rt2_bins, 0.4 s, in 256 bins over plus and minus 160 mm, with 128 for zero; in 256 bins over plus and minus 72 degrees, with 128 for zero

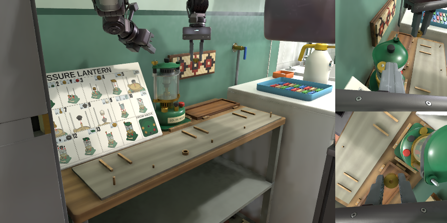R 521 -68 275, -9 9 -99, 77 64 -1, 24. L 563 126 318, 20 -84 -50, -97 -24 0, 0. Base. Camera -243 740 433, 72 -61 -33, -65 -76 0

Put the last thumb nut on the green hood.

0 179 146 150 128 128 138 213 128 129 128 128 128 128 255 128 128 128
